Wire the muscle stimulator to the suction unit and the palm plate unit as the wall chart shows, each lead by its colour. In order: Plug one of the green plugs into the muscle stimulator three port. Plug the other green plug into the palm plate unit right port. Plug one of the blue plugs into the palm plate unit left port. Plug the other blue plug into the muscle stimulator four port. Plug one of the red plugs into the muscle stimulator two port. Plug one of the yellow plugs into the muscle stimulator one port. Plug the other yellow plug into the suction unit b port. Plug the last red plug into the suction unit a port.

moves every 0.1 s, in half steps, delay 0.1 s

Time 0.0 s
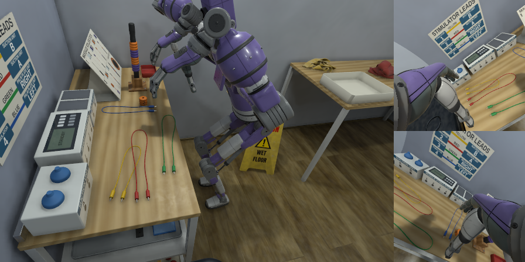C539 R475608495500600500402500480096t515488623i521606624m504606625r487607622e465563567 L490588402500600500598500520096t515512623i521394624m504394625r487393622e563593388

hold
B500501504
B500505516
B501510531
B501514546
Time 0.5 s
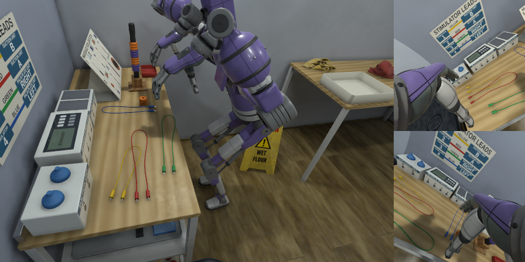C539 R476608492500600500403500477096t515488623i521606624m504606625r487607622e464563565 L493588399500600500597500523096t515512623i521394624m504394625r487393622e565593387

B501517558
B500520566
B500522572
B501522573
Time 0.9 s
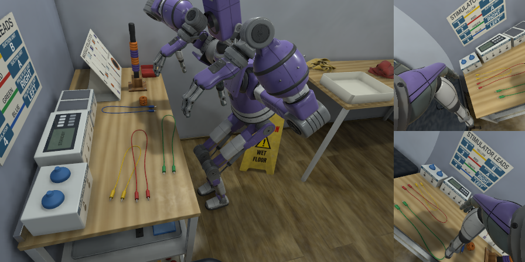C539 R483608469500600500408500460096t515488623i521606624m504606625r487607622e459563542 L516588381500600500592500540096t515512623i521394624m504394625r487393622e587593383

B501520568
B501519562
B500516551
B500512540
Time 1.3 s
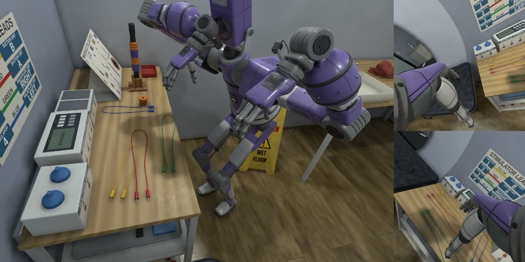C539 R496608446500600500418500443096t515488623i521606624m504606625r487607622e458563511 L546588366500600500582500557096t515512623i521394624m504394625r487393622e615593382

B500507525
B501503511
hold
hold
